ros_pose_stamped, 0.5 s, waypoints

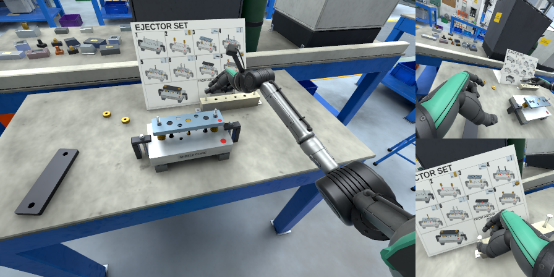R 721 -198 103, 37 66 -66, 87 -49 0, 15, tips 15 26 124, 15 68 126, 7 43 74, -10 40 66, -21 40 59. L 517 327 232, 6 -84 -54, -100 -8 0, 54, tips 15 0 124, 15 -93 126, 6 -44 74, -10 -40 66, -22 -39 60. Base. Head -15 39. Camera 143 -22 479, 65 -20 -73, -26 -97 4
right_pose: {position: {x: 0.7213, y: -0.1983, z: 0.1025}, orientation: {x: -0.786, y: -0.460, z: -0.356, w: 0.211}}
right_gripper: {position: 0.0152}
right_thumb: {thumb_x: 0.0149, thumb_y: 0.0256, thumb_z: 0.1244}
right_index: {index_x: 0.0148, index_y: 0.0682, index_z: 0.1257}
right_middle: {middle_x: 0.0066, middle_y: 0.0435, middle_z: 0.0739}
right_ring: {ring_x: -0.0098, ring_y: 0.0401, ring_z: 0.0659}
right_little: {little_x: -0.0211, little_y: 0.0395, little_z: 0.0595}
left_pose: {position: {x: 0.5175, y: 0.3265, z: 0.2316}, orientation: {x: 0.645, y: -0.596, z: 0.351, w: 0.325}}
left_gripper: {position: 0.0535}
left_thumb: {thumb_x: 0.0154, thumb_y: -0.0001, thumb_z: 0.1241}
left_index: {index_x: 0.0148, index_y: -0.0934, index_z: 0.1257}
left_middle: {middle_x: 0.0063, middle_y: -0.0438, middle_z: 0.0743}
left_ring: {ring_x: -0.0101, ring_y: -0.0403, ring_z: 0.0659}
left_little: {little_x: -0.0217, little_y: -0.0387, little_z: 0.0599}
base: {forward: 0.0000, left: 0.0000, turn_left: 0.000}
head: {pan: -0.261, tilt: 0.682}

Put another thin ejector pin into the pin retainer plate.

right_pose: {position: {x: 0.7268, y: -0.1904, z: 0.0941}, orientation: {x: -0.786, y: -0.460, z: -0.356, w: 0.210}}
right_gripper: {position: 0.0141}
right_thumb: {thumb_x: 0.0150, thumb_y: 0.0257, thumb_z: 0.1244}
right_index: {index_x: 0.0147, index_y: 0.0660, index_z: 0.1257}
right_middle: {middle_x: 0.0065, middle_y: 0.0437, middle_z: 0.0740}
right_ring: {ring_x: -0.0100, ring_y: 0.0392, ring_z: 0.0647}
right_little: {little_x: -0.0208, little_y: 0.0395, little_z: 0.0595}
left_pose: {position: {x: 0.5174, y: 0.3273, z: 0.2315}, orientation: {x: 0.645, y: -0.596, z: 0.351, w: 0.326}}
left_gripper: {position: 0.0538}
left_thumb: {thumb_x: 0.0157, thumb_y: 0.0001, thumb_z: 0.1241}
left_index: {index_x: 0.0151, index_y: -0.0935, index_z: 0.1257}
left_middle: {middle_x: 0.0063, middle_y: -0.0439, middle_z: 0.0735}
left_ring: {ring_x: -0.0101, ring_y: -0.0402, ring_z: 0.0657}
left_little: {little_x: -0.0214, little_y: -0.0387, little_z: 0.0599}
base: {forward: -0.0001, left: -0.0001, turn_left: 0.000}
head: {pan: -0.261, tilt: 0.680}
